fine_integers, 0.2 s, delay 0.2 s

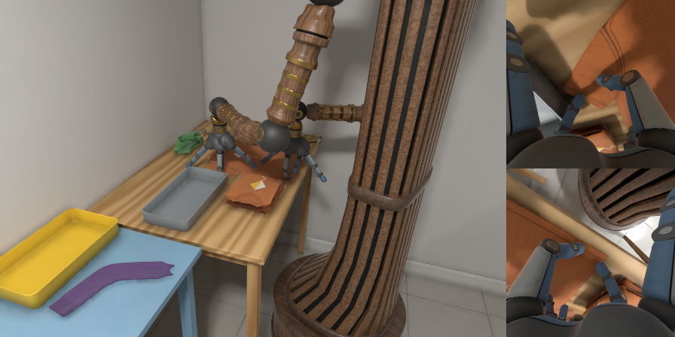R 287 18 822, 0 0 -100, -14 99 0, 40, tips 0 -30 179, 144 0 159, 0 30 179, -146 0 157. L 547 189 822, 0 0 -100, 64 -77 0, 40, tips 0 29 179, 143 0 160, 0 -30 179, -146 0 157. Base. Camera -452 1206 1580, 55 -69 -47, -77 -63 2
28709,1792,82221,2180,-31320,-25,3982,0,-2981,17914,14418,2,15927,0,2961,17870,-14554,2,15749,54658,18889,82209,-29499,-10709,21,3971,0,2950,17909,14323,0,16010,-1,-2981,17866,-14598,1,15748,0,0,0

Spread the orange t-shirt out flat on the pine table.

28716,1810,81600,2179,-31323,-29,4032,0,-3023,17883,14687,2,15725,0,2999,17886,-14631,2,15696,54594,18886,81754,-29499,-10717,14,3984,0,2959,17913,14679,0,15657,-1,-2964,17908,-14564,1,15779,14,-4,-2
